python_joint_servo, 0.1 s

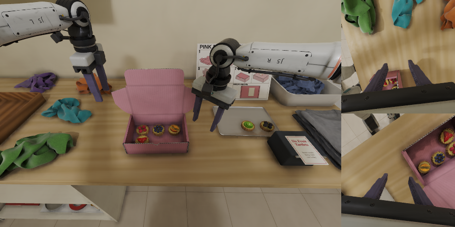R joints 102 27 -105 84 -77 80 -85, 518 -124 113, 1 4 -100, 65 76 3, 66. L joints 109 26 -115 52 -69 89 -68, 610 273 184, 1 4 -100, 100 -1 1, 64. Torso joints 371. Base. Camera 152 0 505, 73 1 -69, 1 -100 0
right.servo_j([1.780, 0.477, -1.829, 1.471, -1.350, 1.396, -1.484])
right.gripper.move(0.066)
left.servo_j([1.908, 0.450, -2.002, 0.908, -1.199, 1.555, -1.189])
left.gripper.move(0.064)
torso.move(0.371)
base.move(0.000, 0.000, 0.000)

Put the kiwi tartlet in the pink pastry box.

right.servo_j([1.770, 0.581, -1.860, 1.430, -1.362, 1.405, -1.621])
right.gripper.move(0.072)
left.servo_j([1.906, 0.451, -2.003, 0.909, -1.200, 1.552, -1.188])
torso.move(0.372)
